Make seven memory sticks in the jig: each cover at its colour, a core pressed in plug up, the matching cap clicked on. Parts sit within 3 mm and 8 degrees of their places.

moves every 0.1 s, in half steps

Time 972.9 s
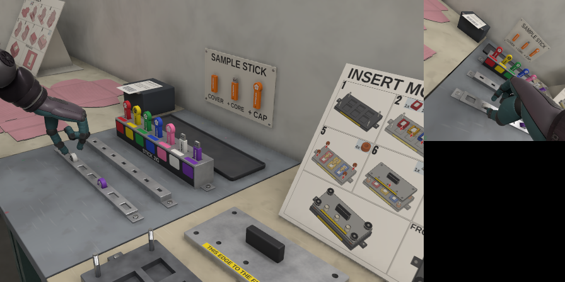C525 R422602458504600503582495557009t515530625i515564625m506544574r490540566l479540559e354478451

hold
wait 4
R500512497
R500524497t500505500i500495500
R498528499
R498520499t500505500i500495500
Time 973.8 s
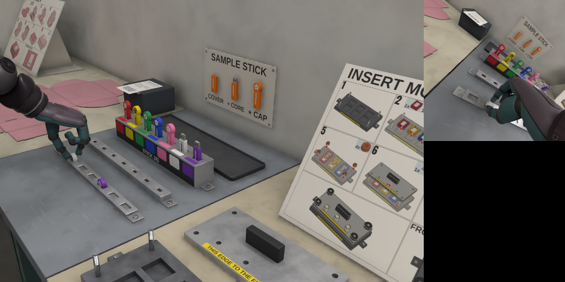C525 R422605458504600503582495557003t515534625i516559626m506544575r490540566l479540559e355481453

R500510497t500505500i501495500
Rt500505500i501495500
Rt500501499i500498499
Rt501505498i501494498m500500499
Rt501509496i502490496m501500497r500500497l500500497
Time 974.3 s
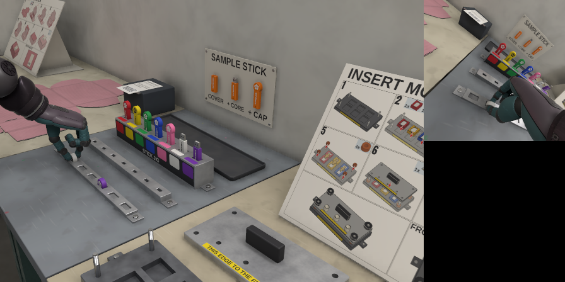C525 R422606458504600503582495557000t515536624i516557626m506544574r490540566l479540559e355482454

Rt501512496i502489496
R500494500m500500497r500500497
R498482499m500500497r500500497l501500498
R519466495m500500497r500500497l501501498
R557452487m500500497r500500497l501501498e556452476
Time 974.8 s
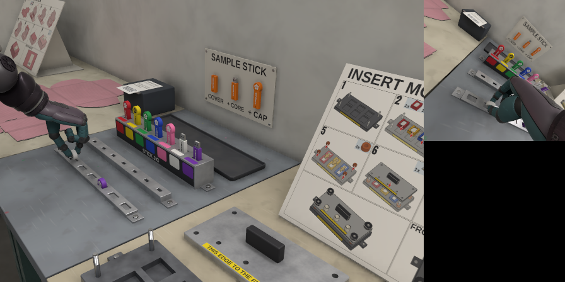C525 R423603458504600503582495557000t515537624i516556625m506544569r490540561l479540555e355480452

R592446483m500500497r500500497l500500498e592444470
R613446479e612446465
R620450477m500500497r500501498l500500498e615450458
R624452475e613456451
R624454475m500500497r499501499l500501498e610460446
